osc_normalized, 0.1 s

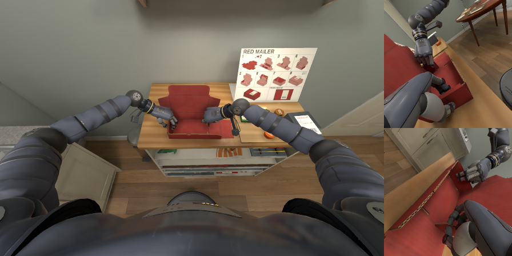R 536 -97 911, 37 0 -93, 0 100 0, 0, tips 18 42 106, 19 56 107, 6 45 63, -10 43 56, -22 42 51. L 496 120 921, -9 -14 -99, 1 99 -14, 11, tips 15 -37 123, 23 -63 124, 6 -63 124, -10 -43 58, -21 -41 53. Base. Head 0 57. Camera 118 1 1496, 54 0 -84, 0 -100 0

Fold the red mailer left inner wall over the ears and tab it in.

[0.000, 0.000, 0.000, 0.000, 0.000, 0.000, 1.00, 0.000, 0.000, 0.000, 0.000, 0.000, 0.000, 0.000, 0.000, 0.000, 0.000, 0.000, 0.000, 0.000, 0.000, 0.000, 0.001, 0.002, -0.023, 0.020, 0.002, -0.001, 1.00, 0.000, 0.000, 0.000, 0.000, 0.000, 0.000, 0.000, 0.000, 0.000, 0.000, 0.000, 0.000, -0.002, 0.006, 0.002, 0.000, 0.000, 0.000, 0.000, 0.000]
